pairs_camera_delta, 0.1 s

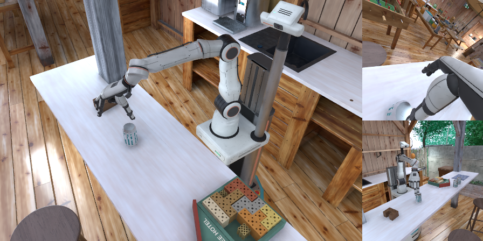R -311 -30 1420, 0 73 68, -98 -14 15, 136, tips 22 -15 175, 33 147 178, 9 148 178, -14 57 94, -30 55 85. Base. Camera 1133, 1 -73 -69

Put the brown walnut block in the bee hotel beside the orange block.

position x=-22 y=-36 z=+37 rotation rx=+0.1 ry=-6.9 rz=-5.9 thumb thumb_x=+0 thumb_y=+1 thumb_z=+0 index index_x=+0 index_y=+1 index_z=-1 middle middle_x=+0 middle_y=+0 middle_z=+0 ring ring_x=+0 ring_y=+0 ring_z=+0 little little_x=+0 little_y=+0 little_z=+0 | base forward=+0 left=+0 turn_left=+0.0
